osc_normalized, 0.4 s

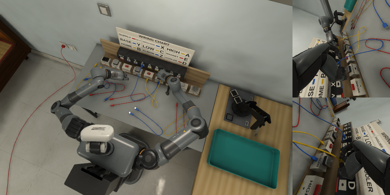R 685 -63 959, 54 5 -84, 14 98 15, 1, tips 16 33 107, 25 55 109, 6 45 63, -14 43 56. L 536 197 1006, 54 0 -84, -23 96 -15, 15, tips 18 -24 108, 26 -68 109, 6 -43 74, -13 -40 66. Base. Camera 95 -193 2108, 31 14 -94, 41 -91 0

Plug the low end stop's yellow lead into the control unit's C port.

[0.016, 0.010, -0.024, -0.004, 0.005, 0.000, 1.00, 0.000, 0.000, 0.000, 0.000, 0.000, 0.000, 0.000, 0.000, 0.000, 0.000, 0.000, 0.000, 0.000, 0.000, 0.000, 0.000, 0.000, 0.000, 0.68, 0.000, 0.000, 0.000, 0.000, 0.000, 0.000, 0.000, 0.000, 0.000, 0.000, 0.000, 0.000, 0.000, 0.000, 0.000]
